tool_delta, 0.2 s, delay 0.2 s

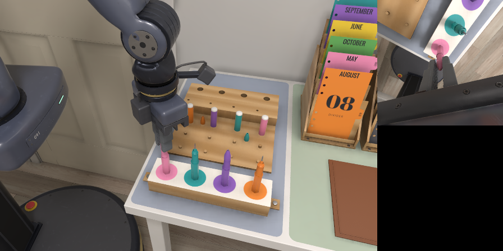R -54 415 397, 0 100 0, 55 0 -83, 12. Base. Camera 537, -1 69 73, 100 2 0

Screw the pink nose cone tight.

R500500500500500598497 B500500500
